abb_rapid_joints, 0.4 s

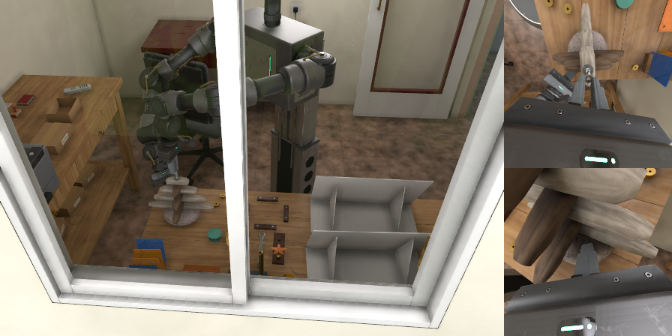R joints 56 27 -101 71 -21 11 -133, 529 -83 53, 11 70 -70, 99 -16 0, 0. L joints 92 -9 -111 69 -71 9 106, 536 -29 243, 1 0 -100, 89 46 1, 12. Torso joints 915. Base. Camera 1187 1139 1323, -52 -57 -64, -74 68 -1
T_ROB_R: MoveAbsJ [55.6,27.5,-100.8,71.1,-20.8,11.3,-133.1], vmax, fine, tool0;
T_ROB_R: g_MoveTo 0.0;
T_ROB_L: MoveAbsJ [91.5,-8.8,-111.1,68.7,-70.7,8.7,106.1], vmax, fine, tool0;
T_ROB_L: g_MoveTo 12.2;
Set_torso [915.2];
Set_base [0.0,0.0,0.0];

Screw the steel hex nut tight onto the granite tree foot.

T_ROB_R: MoveAbsJ [55.5,27.0,-101.0,70.3,-20.9,11.3,-133.2], vmax, fine, tool0;
T_ROB_L: MoveAbsJ [90.5,-8.8,-111.6,68.1,-70.1,8.2,105.6], vmax, fine, tool0;
T_ROB_L: g_MoveTo 8.4;
